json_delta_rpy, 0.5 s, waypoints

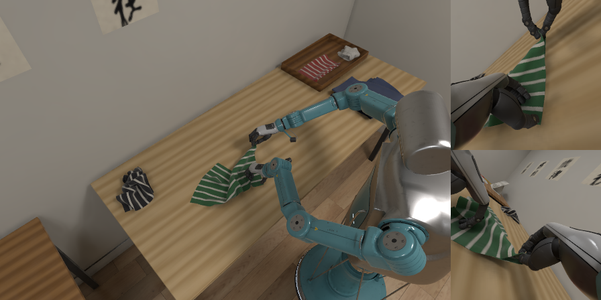R 620 -249 73, 40 23 -88, 76 45 47, 0, tips 14 44 122, 21 54 125, 5 53 123. L 551 -94 16, 0 0 -100, -98 20 0, 38, tips 15 -20 124, 21 -73 125, 4 -73 125. Base. Camera 353 690 1223, 26 -57 -78, -92 -39 -2

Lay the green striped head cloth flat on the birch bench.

{"right": {"position": {"x": 0.3, "y": -0.2, "z": 0.0}, "thumb": {"thumb_x": 2.8, "thumb_y": 13.2, "thumb_z": -5.4}, "index": {"index_x": -0.8, "index_y": -10.1, "index_z": -4.0}, "middle": {"middle_x": 0.2, "middle_y": -2.9, "middle_z": -1.3}}, "left": {"position": {"x": 2.6, "y": 0.0, "z": -2.0}, "rotation": {"roll": 0.1, "pitch": 0.3, "yaw": 0.0}, "grip": 0.18, "thumb": {"thumb_x": 1.1, "thumb_y": -17.6, "thumb_z": -3.2}, "index": {"index_x": 0.0, "index_y": 10.3, "index_z": -1.2}, "middle": {"middle_x": 0.0, "middle_y": 5.5, "middle_z": -0.8}}, "base": {"forward": 0.0, "left": 0.1, "turn_left": 0.0}}
